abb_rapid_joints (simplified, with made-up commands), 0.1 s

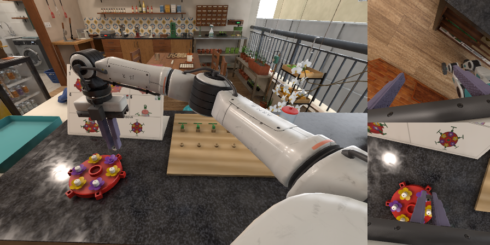R joints 92 17 -80 58 -93 100 -97, 587 -135 81, -1 1 -100, -67 -74 0, 14. L joints 0 128 18 97 131 -100 17, 352 408 278, 0 0 -100, 0 -100 0, 128. Torso joints 370. Base. Head -40 34. Camera 138 -57 438, 63 -53 -56, -65 -76 0
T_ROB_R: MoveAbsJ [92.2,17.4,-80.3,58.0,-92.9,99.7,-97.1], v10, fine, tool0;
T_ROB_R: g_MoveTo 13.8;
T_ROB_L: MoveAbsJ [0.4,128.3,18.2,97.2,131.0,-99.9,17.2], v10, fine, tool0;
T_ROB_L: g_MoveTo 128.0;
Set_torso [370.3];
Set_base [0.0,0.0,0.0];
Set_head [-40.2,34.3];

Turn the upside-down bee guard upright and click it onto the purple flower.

T_ROB_R: MoveAbsJ [93.1,22.5,-83.5,72.7,-98.8,97.8,-93.4], v600, fine, tool0;
T_ROB_R: g_MoveTo 0.0;
T_ROB_L: MoveAbsJ [0.5,128.3,18.2,97.2,131.0,-99.9,17.3], v10, fine, tool0;
Set_head [-40.1,34.3];
